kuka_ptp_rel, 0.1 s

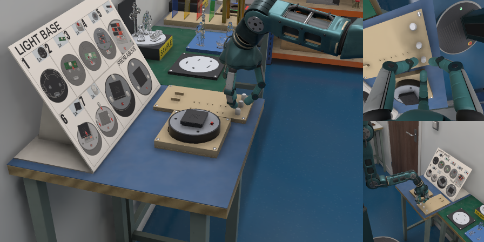R joints 33 -5 101 -21 -62 -146, 335 -209 873, 0 1 -100, -45 89 1, 27, tips 0 -22 153, 19 11 152, -19 11 152. Torso joints 821. Base. Camera 485 823 1424, -1 -86 -51, -100 1 0

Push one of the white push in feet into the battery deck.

PTP_REL {A1 -0.21, A2 -0.35, A3 -0.52, A4 -0.72, A5 1.30, A6 0.83}
GRIP(27.5)
